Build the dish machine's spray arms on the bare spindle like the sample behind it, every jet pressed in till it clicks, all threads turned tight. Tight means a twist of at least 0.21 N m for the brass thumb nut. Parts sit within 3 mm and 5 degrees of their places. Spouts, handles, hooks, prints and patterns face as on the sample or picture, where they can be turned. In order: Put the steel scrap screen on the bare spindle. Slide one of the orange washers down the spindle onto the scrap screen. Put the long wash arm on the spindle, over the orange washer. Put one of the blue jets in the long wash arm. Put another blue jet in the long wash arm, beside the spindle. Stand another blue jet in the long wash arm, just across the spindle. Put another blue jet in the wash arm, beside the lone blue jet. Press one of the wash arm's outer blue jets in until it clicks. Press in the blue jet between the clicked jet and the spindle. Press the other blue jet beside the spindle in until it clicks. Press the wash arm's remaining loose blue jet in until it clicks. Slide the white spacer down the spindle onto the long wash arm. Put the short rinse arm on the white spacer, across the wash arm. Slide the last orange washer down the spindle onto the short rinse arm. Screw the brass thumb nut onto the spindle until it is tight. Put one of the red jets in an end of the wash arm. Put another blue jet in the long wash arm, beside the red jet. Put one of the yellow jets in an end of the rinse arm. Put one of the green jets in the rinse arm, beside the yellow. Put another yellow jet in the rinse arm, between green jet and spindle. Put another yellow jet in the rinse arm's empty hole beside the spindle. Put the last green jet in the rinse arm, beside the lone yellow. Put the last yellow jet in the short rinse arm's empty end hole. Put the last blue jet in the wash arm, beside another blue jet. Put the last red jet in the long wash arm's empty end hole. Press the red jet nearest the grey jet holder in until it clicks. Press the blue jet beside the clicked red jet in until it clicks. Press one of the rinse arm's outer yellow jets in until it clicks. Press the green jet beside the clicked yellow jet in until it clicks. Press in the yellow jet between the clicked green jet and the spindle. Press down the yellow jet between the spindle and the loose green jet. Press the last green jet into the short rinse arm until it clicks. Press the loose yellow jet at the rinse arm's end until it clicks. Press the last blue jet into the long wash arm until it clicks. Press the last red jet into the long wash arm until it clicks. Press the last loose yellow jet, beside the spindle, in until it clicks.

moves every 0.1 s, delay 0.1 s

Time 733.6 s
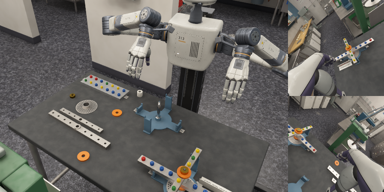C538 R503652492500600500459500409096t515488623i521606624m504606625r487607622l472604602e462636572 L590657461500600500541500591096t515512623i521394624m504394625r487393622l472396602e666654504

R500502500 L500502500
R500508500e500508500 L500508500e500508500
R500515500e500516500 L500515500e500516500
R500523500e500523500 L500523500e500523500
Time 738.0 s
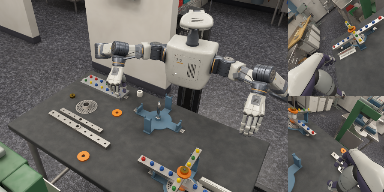C538 R475698508518598493463501407028t516516624i516573625m506543573r490540565l479539559e443687599 L612692451500600500541500591096t515512623i521394624m504394625r487393622l472396602e678692511

R449527526497498490500
R450528525497498491500
R451529526497498491500
R451529526497498491500
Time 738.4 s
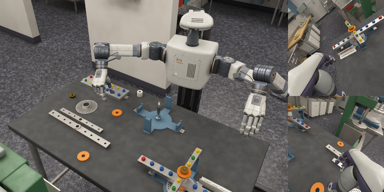C538 R457709518530595490466501406037t515511625i515583626m506544574r490540566l478539559e439696619 L613692451500600500541500591096t515512623i521394624m504394625r487393622l472396602e678692511

R450529526497498491500
R451530525497498491500
R451531525497498491500
R453533524497498491500
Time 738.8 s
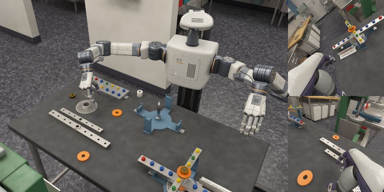C538 R439719528542590487469501405039t515510624i515584626m506544574r490540566l478539559e439701634 L613692451500600500541500591096t515512623i521394624m504394625r487393622l472396602e678692511

R454534524497498492500
R463533519498498493500
R474530513
R488520506499499498500
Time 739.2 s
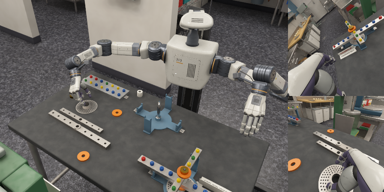C538 R424731537551584485471500404039t515510624i515584626m506544574r490540566l478539559e440703641 L612692451500600500541500591096t515512623i521394624m504394625r487393622l472396602e678692511

hold
R500501501
hold
hold
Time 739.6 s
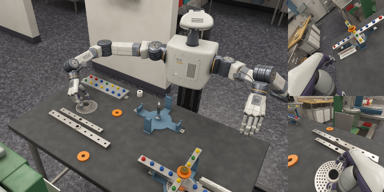C538 R422735538552584484472500404039t515510624i515584626m506544574r490540566l478539559e440704641 L613692451500600500541500591096t515512623i521394624m504394625r487393622l472396602e678692511

R500508499t500506500i499496500
R500515499501500500500
R500517500t500506500i500495500
R500512500t500504500i500495500
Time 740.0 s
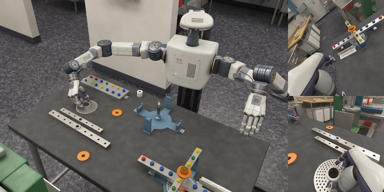C538 R422739538552584485472500404032t515515624i514580626m506544574r490540566l478539559e440704641 L613692451500600500541500591096t515512623i521394624m504394625r487393622l472396602e678692511

Rt500503500i500495500
R500502500t500503500i500494500
Rt500504500i500494500
Rt500504500i500494500
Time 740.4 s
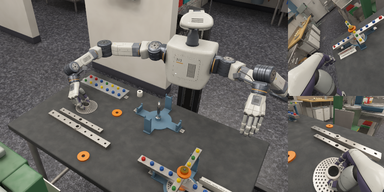C538 R422741538552584485472500404026t515518624i515575626m506544574r490540566l478539559e440705641 L613692451500600500541500591096t515512623i521394624m504394625r487393622l472396602e678692511

Rt501500500i500498500
Rt501510498i502488497m500500499r500500499l500500499
Rt502521495i503478494m500500497r500500497l501500497
R501498500t502530492i504471491
R505489499t501521495i502480495m500500497r500500497l501501497
R511477497t501513498i501488498m500500497r500500497l501501497e499491502
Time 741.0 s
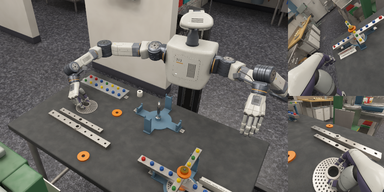C538 R422741538552584485472501404022t515520624i515571625m506544571r490540563l479539557e440705641 L612692451500600500541500591096t515512623i521394624m504394625r487393622l472396602e678692511

R526469494500498500500m500500497r500500497e500491502
R541466491t502514497i502486497m500500497r500500497l500500498
R552469488500497500500t502517496i503483495m500500497r500500497l500500498
R554470487499497500500t502520495i503480494m500500497l500500498
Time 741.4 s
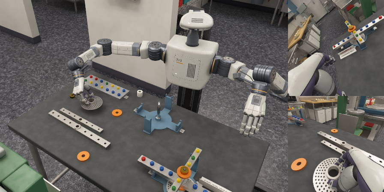C538 R433730535552584486474501404023t515520624i515572626m506544568r490540560l479540554e440702642 L613692451500600500541500591096t515512623i521394624m504394625r487393622l472396602e678692511

R555472486499496500500t502523494i503478493m500500497r500501498l500501498
R555473487500496500500t503526493i503476493m500500497
R556474487500497499500t503528492i503473491m500501498r499501498
R557475487500497499500r499501499l500501499
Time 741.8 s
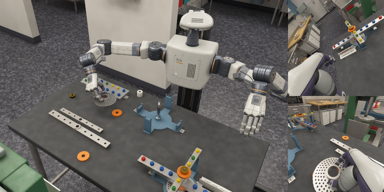C538 R453719530553584488478500402022t515520624i516571625m506544564r491541558l479541552e440701639 L612692451500600500541500591096t515512623i521394624m504394625r487393622l472396602e678692511

R557476487500497499500m500501499
R557477487500496500500r500502499e498494471
R558477486500496500500e498492467
R558479486500497500500e501490465
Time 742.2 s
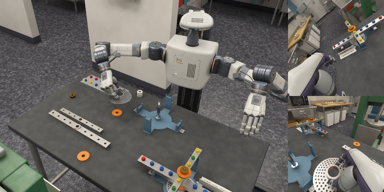C538 R475710524553584490482500402023t515520624i514571625m506545563r490542556l478542551e439701630 L612692451500600500541500591096t515512623i521394624m504394625r487393622l472396602e678692511

R558481486500497499500
R559482486500497499500
R559484486500496500500
R560486486500496500500
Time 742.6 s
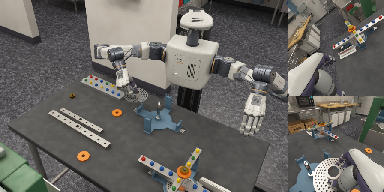C538 R497703518554584493486501401023t515520624i514571625m506545563r490543556l478542551e439697616 L612692451500600500541500591096t515512623i521394624m504394625r487393622l472396602e678692511

R560491486500497500500
R558499487500497500500e514490457
R546515490
R530530493499498499500
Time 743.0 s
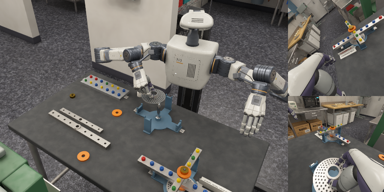C538 R518701512554584495490501400023t515520624i514571625m506545563r490543556l478542551e443694599 L613692451500600500541500591096t515512623i521394624m504394625r487393622l472396602e678692511

R513540497
R504543499t501528492
R500543501500500500500
R500543501
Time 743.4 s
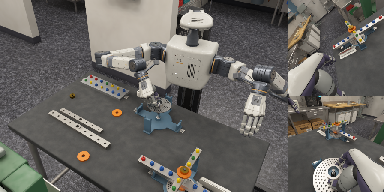C538 R524715511555584495492500400023t515520624i514571625m506545563r490543556l478542551e444699595 L612692451500600500541500591096t515512623i521394624m504394625r487393622l472396602e678692511

R500540500e498514507
R499534500e499513506
R499521500e499507504
R500510500
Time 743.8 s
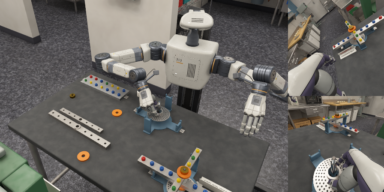C538 R524730511555584496492500400023t514520624i514571625m506545563r490543556l478542551e443705597 L612692451500600500541500591096t515512623i521394624m504394625r487393622l472396602e678692511

R500501500
hold
hold
hold
R500504499
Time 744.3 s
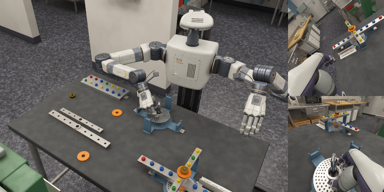C538 R524731511555584495492500400023t514520624i514571625m506545563r490543556l478542551e443706598 L613692451500600500541500591096t515512623i521394624m504394625r487393622l472396602e678692511

R500510499
R500515499
R500516500
R500514500
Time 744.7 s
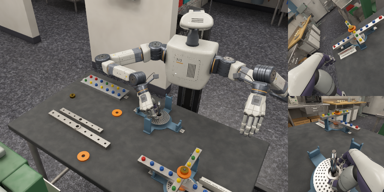C538 R524735511555584496492500400023t514520624i514571625m506545563r490543556l478542551e443708598 L613692451500600500541500591096t515512623i521394624m504394625r487393622l472396602e678692511

R500512501
R500507500
R500503500
hold
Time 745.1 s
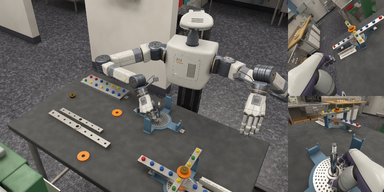C538 R524739511555584495492500400023t514520624i514571625m506545563r490543556l478542551e443710599 L612692451500600500541500591096t515512623i521394624m504394625r487393622l472396602e678692511

hold
Rt501522494i504476494
Rt500514498i502490500m500500502
Rt500497502i500509503m500499505r500499502l500500501
Rt500479502i499528500m500498508r500498506l501499503
